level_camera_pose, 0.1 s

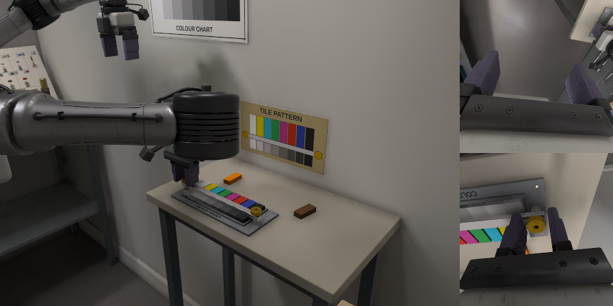R -123 421 833, 0 100 0, -77 0 64, 33. L -298 133 1017, 0 100 0, 73 0 -68, 94. Base. Camera 464, -1 39 92, 100 3 0
R469605458500600500423500564033 L426533504500600500573500432094 B500500500

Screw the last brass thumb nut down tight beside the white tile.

R469605458500600500402500520033
